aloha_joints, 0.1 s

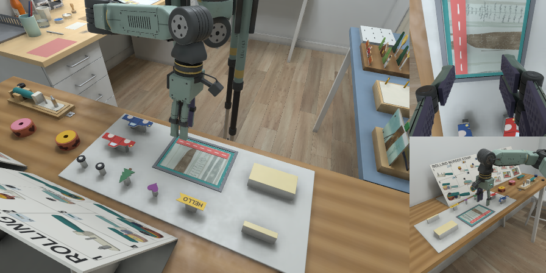R joints 71 101 -73 121 -81 97 -15, 645 -76 85, 13 -8 -99, 91 -38 16, 52. Torso joints 577. Base. Camera 1110 -30 496, -72 1 -69, 0 100 2
[1.233, 1.755, -1.281, 2.119, -1.420, 1.701, -0.262, 0.43, 0.577, 0.000, 0.000, 0.000]

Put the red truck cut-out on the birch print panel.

[1.361, 1.747, -1.266, 2.181, -1.521, 1.673, -0.338, 0.45, 0.577, 0.000, 0.000, 0.000]
